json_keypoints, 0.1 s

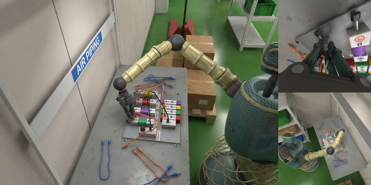R 805 -217 67, -21 41 -89, -89 -45 0, 13. Base. Camera 881 755 1078, -11 -76 -64, -98 17 -4
{"arm": {"points": [830.1, -266.2, 173.8, 819.6, -209.7, 67.1, 790.4, -224.3, 67.3]}, "base": [0.0, 0.0, 0.000]}

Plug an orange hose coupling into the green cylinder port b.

{"arm": {"points": [829.5, -262.4, 178.2, 837.1, -200.4, 70.0, 774.6, -231.6, 70.3]}, "base": [0.0, 0.0, -0.001]}
